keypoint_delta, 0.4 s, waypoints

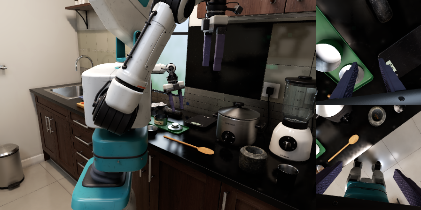R 200 79 797, 0 100 0, 6 0 -100, 128. L 136 407 1288, 21 97 -12, 90 -15 40, 52. Base. Camera 511, 1 29 96, 100 -2 0

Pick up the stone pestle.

R500500500500500500500500500 L463524662500499517531491471 B500500500
